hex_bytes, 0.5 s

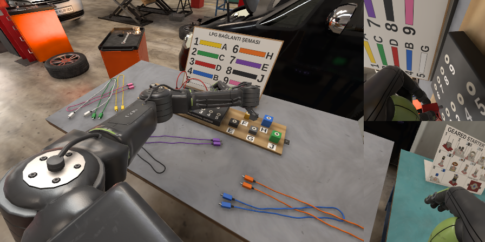R 606 341 11, -11 98 14, 78 -1 62, 96, tips 15 -12 123, 21 106 124, 4 106 125, -13 107 122, -28 104 102. L 118 457 580, -72 64 28, -34 3 -94, 2, tips 16 -34 124, 16 -56 126, 7 -45 62, -10 -43 56, -22 -42 51. Base. Head 42 45. Camera 1376, 0 71 70, 100 0 0

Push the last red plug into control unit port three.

8017FD7FE8008008000008008008008008008008008008008008008008008008007FC8068B07F18087FEFFF7E98A785A7D9759867800800800800800800800800800800800800800800
